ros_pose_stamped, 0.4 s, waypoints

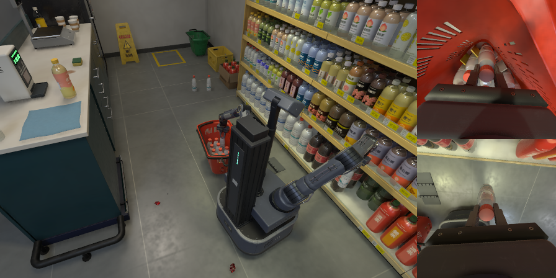R 506 -243 581, 0 0 -100, 0 -100 0, 30. L 184 732 257, 0 0 -100, 50 -86 0, 30. Base. Camera -759 -629 1664, 38 65 -66, 87 -50 0
right_pose: {position: {x: 0.5061, y: -0.2429, z: 0.5813}, orientation: {x: -1.000, y: 0.001, z: -0.001, w: 0.001}}
right_gripper: {position: 0.0303}
left_pose: {position: {x: 0.1842, y: 0.7319, z: 0.2570}, orientation: {x: -0.966, y: -0.260, z: 0.000, w: 0.000}}
left_gripper: {position: 0.0303}
base: {forward: 0.0000, left: 0.0000, turn_left: 0.000}

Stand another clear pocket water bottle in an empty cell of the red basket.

right_pose: {position: {x: 0.5061, y: -0.2431, z: 0.5823}, orientation: {x: -1.000, y: 0.001, z: -0.001, w: 0.001}}
right_gripper: {position: 0.0240}
left_pose: {position: {x: 0.1846, y: 0.7312, z: 0.2245}, orientation: {x: -0.966, y: -0.260, z: 0.002, w: 0.000}}
left_gripper: {position: 0.0423}
base: {forward: 0.0000, left: -0.0001, turn_left: 0.000}
